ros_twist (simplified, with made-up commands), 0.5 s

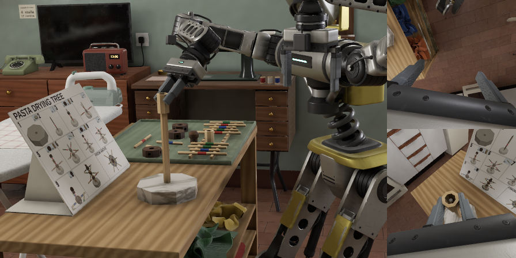R 517 -16 1066, 73 23 -64, 31 -95 0, 29. L 300 345 1135, 0 0 -100, -42 91 0, 110. Base. Camera 1076 1549 1391, -37 -90 -24, -92 39 -4

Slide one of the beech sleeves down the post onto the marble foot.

right_twist: {linear: {x: 0.001, y: 0.002, z: -0.176}, angular: {x: 0.00, y: 0.00, z: 0.00}}
right_gripper: {position: 0.000}
left_twist: {linear: {x: 0.000, y: 0.000, z: 0.000}, angular: {x: 0.00, y: 0.00, z: 0.00}}
left_gripper: {position: 0.110}
cmd_vel: {linear: {x: 0.000, y: 0.000}, angular: {z: 0.000}}
